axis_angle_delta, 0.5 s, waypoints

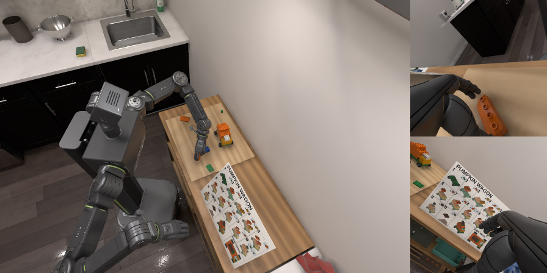R 360 -339 1152, 0 0 -100, 91 42 0, 81, tips 13 -10 103, 18 89 104, 3 90 105, -11 90 102, -24 88 86. L 396 171 859, 0 0 -100, 11 99 0, 74, tips 13 4 104, 20 -83 106, 5 -83 105, -8 -34 55, -18 -33 50. Base. Camera 480 -497 2068, -4 55 -83, 99 10 2

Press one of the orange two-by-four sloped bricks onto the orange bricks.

right position: 0.0 0.0 0.0; thumb: 0.0 0.0 0.0
left position: 0.0 0.0 -1.4; rotation: 0.04 -0.95 0.31 0.1; gripper: 5.9; thumb: 0.0 -0.8 0.1; index: 0.0 0.5 0.0; middle: 0.0 1.0 0.0; ring: 0.0 0.0 0.0; little: 0.0 0.0 0.0
base: 0.0 0.1 -0.1
